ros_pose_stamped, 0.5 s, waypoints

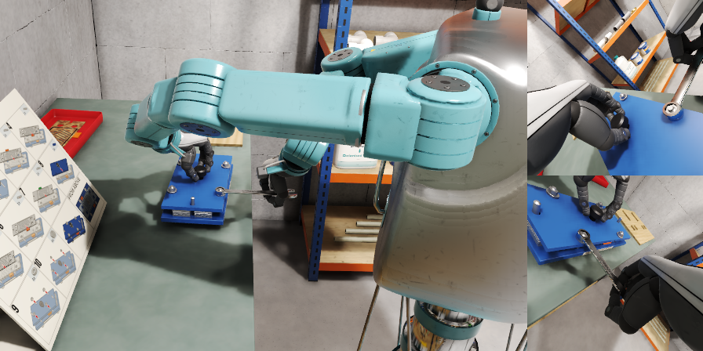R 388 6 40, 1 -1 -100, 75 -66 1, 0, tips 18 42 105, 21 52 108, 7 44 67. L 566 27 73, 1 -26 -97, -5 96 -26, 20, tips 17 -30 124, 26 -65 125, 7 -65 125. Base. Camera -35 855 635, 41 -77 -49, -87 -49 5
right_pose: {position: {x: 0.3876, y: 0.0058, z: 0.0399}, orientation: {x: 0.912, y: 0.410, z: 0.002, w: 0.005}}
right_gripper: {position: 0.0000}
right_thumb: {thumb_x: 0.0179, thumb_y: 0.0417, thumb_z: 0.1049}
right_index: {index_x: 0.0210, index_y: 0.0525, index_z: 0.1080}
right_middle: {middle_x: 0.0066, middle_y: 0.0439, middle_z: 0.0671}
left_pose: {position: {x: 0.5661, y: 0.0265, z: 0.0729}, orientation: {x: -0.027, y: 0.991, z: -0.130, w: 0.003}}
left_gripper: {position: 0.0202}
left_thumb: {thumb_x: 0.0172, thumb_y: -0.0300, thumb_z: 0.1238}
left_index: {index_x: 0.0261, index_y: -0.0652, index_z: 0.1255}
left_middle: {middle_x: 0.0068, middle_y: -0.0650, middle_z: 0.1247}
base: {forward: 0.0000, left: 0.0000, turn_left: 0.000}

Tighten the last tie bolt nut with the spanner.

right_pose: {position: {x: 0.3840, y: 0.0209, z: 0.0388}, orientation: {x: 0.938, y: 0.347, z: 0.000, w: 0.004}}
right_gripper: {position: 0.0002}
right_thumb: {thumb_x: 0.0177, thumb_y: 0.0420, thumb_z: 0.1053}
right_index: {index_x: 0.0203, index_y: 0.0490, index_z: 0.1064}
right_middle: {middle_x: 0.0066, middle_y: 0.0441, middle_z: 0.0675}
left_pose: {position: {x: 0.5658, y: 0.0225, z: 0.0540}, orientation: {x: -0.027, y: 0.991, z: -0.132, w: 0.002}}
left_gripper: {position: 0.0053}
left_thumb: {thumb_x: 0.0201, thumb_y: -0.0680, thumb_z: 0.1058}
left_index: {index_x: 0.0209, index_y: -0.0432, index_z: 0.1169}
left_middle: {middle_x: 0.0057, middle_y: -0.0474, middle_z: 0.1169}
